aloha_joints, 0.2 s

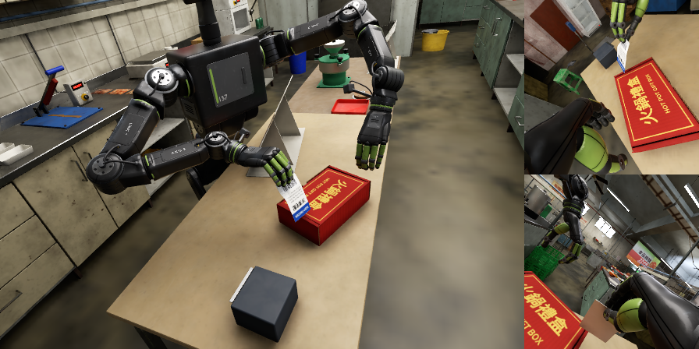R joints 48 56 -76 134 -14 -53 79, 462 -96 977, 58 25 -77, 70 31 64, 0, tips 15 43 124, 21 54 124, 4 52 125, -12 48 120, -28 50 109. L joints 111 32 -132 81 -40 43 131, 538 147 956, -7 11 -99, -33 94 12, 57, tips 15 -10 124, 21 -83 125, 4 -83 125, -12 -83 121, -27 -85 110. Torso joints 438. Base. Camera 990 -510 1455, -70 44 -56, 61 78 -14
[1.932, 0.560, -2.298, 1.410, -0.690, 0.751, 2.280, 0.60, 0.015, -0.010, 0.124, 0.021, -0.083, 0.125, 0.004, -0.083, 0.125, -0.012, -0.083, 0.121, -0.027, -0.085, 0.110, 0.838, 0.973, -1.324, 2.344, -0.244, -0.929, 1.373, 0.00, 0.015, 0.043, 0.124, 0.021, 0.054, 0.124, 0.004, 0.052, 0.125, -0.012, 0.048, 0.120, -0.028, 0.050, 0.109, 0.438, 0.000, 0.000, 0.000]

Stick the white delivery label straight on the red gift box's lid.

[1.937, 0.594, -2.261, 1.457, -0.766, 0.809, 2.323, 0.60, 0.015, -0.011, 0.124, 0.021, -0.083, 0.125, 0.004, -0.083, 0.125, -0.012, -0.083, 0.121, -0.027, -0.085, 0.110, 0.740, 0.796, -1.341, 2.297, -0.494, -1.036, 1.408, 0.00, 0.016, 0.055, 0.119, 0.020, 0.044, 0.120, 0.004, 0.046, 0.121, -0.012, 0.048, 0.121, -0.028, 0.050, 0.109, 0.439, 0.000, 0.000, 0.000]
